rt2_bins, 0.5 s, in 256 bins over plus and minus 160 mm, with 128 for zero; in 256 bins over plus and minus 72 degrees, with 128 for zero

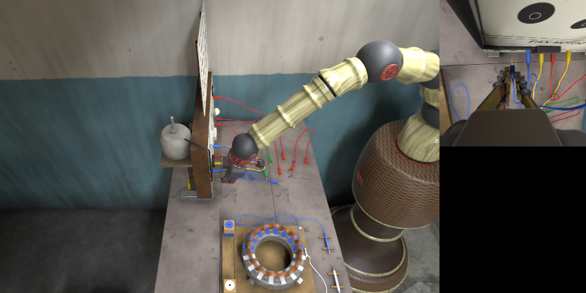R 770 99 84, 20 -29 -93, 1 -95 30, 10. Base. Camera 764 782 984, 3 -68 -73, -100 -1 -3

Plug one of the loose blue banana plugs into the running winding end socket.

0 132 127 127 127 128 127 255 128 128 128
